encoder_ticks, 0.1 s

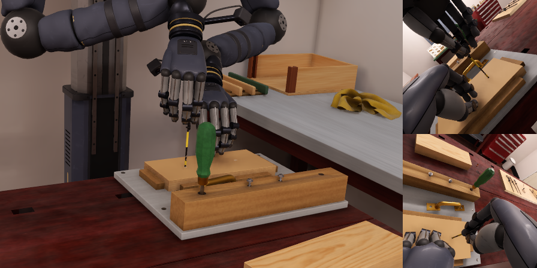R joints 20 8 -52 105 -16 -102 73, 458 -41 111, 0 0 -100, 90 -44 0, 0, tips 10 45 121, 21 46 123, 5 54 124, -13 48 121, -28 51 109. L joints 8 25 -61 103 -32 -47 64, 431 9 37, 36 -13 -92, -87 32 -38, 2, tips 15 -39 123, 21 -56 125, 4 -56 125, -13 -56 121, -28 -58 109. Torso joints 916. Base. Camera 1334 -536 391, -82 49 -29, 49 87 7
2271,2140,1455,3244,1867,887,2874,0,10,45,121,21,46,123,5,54,124,-13,48,121,-28,51,109,2139,2330,1350,3226,1680,1518,2780,2,15,-39,123,21,-56,125,4,-56,125,-13,-56,121,-28,-58,109,916,0,0,2048

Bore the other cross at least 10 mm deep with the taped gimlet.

2286,2175,1457,3303,1922,907,2794,5,13,33,122,21,60,124,6,63,124,-13,62,121,-28,64,109,2137,2328,1349,3213,1678,1523,2783,15,15,-25,127,21,-56,125,4,-56,125,-13,-56,121,-28,-58,109,915,0,0,2048
